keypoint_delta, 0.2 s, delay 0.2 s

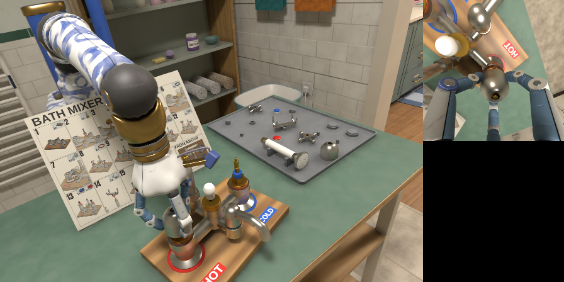R -115 373 347, 6 100 -3, -43 -1 -90, 42, tips 0 -28 146, 26 16 146, -25 14 146. Base. Camera 498, -7 52 85, 99 13 0

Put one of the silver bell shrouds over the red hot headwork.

R499516500494499487507499513t500517493i478488490m521490490 B500500500
